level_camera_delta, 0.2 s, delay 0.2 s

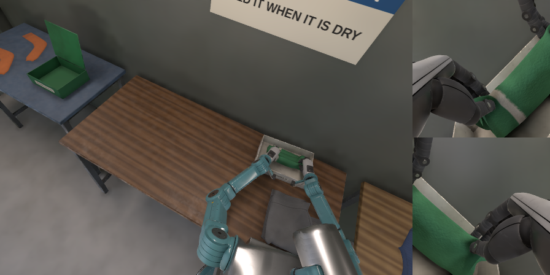R 642 1075 606, 13 83 54, 20 -55 81, 2, tips 14 41 123, 21 56 126, 4 58 126. L 501 1086 669, 35 84 42, -53 55 -65, 1, tips 20 -44 122, 21 -61 126, 4 -58 125. Base. Camera 1166, 8 81 57, 100 -10 0

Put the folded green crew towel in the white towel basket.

R495519487488500503498t506535481i498473486m501485493 L495513489491500508499t500470482i498529486m500511494 B500500500
